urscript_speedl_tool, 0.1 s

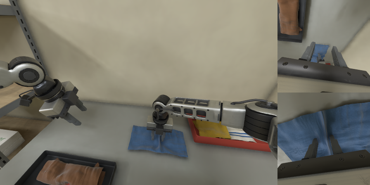R 94 497 381, 0 100 0, 99 0 -15, 36. L -217 300 327, 25 93 27, 4 -29 96, 50. Base. Head -6 32. Camera 511, 0 52 85, 100 0 0

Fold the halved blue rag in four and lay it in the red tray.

speedl(in_tool([0.000, 0.000, 0.000, 0.00, -0.01, 0.04]), a=5) # right
rq_move(186) # right
speedl(in_tool([0.000, 0.000, 0.000, 0.00, 0.00, 0.00]), a=5) # left
rq_move(140) # left
set_base([0.000, 0.000, 0.00])
set_head([0.00, 0.00])
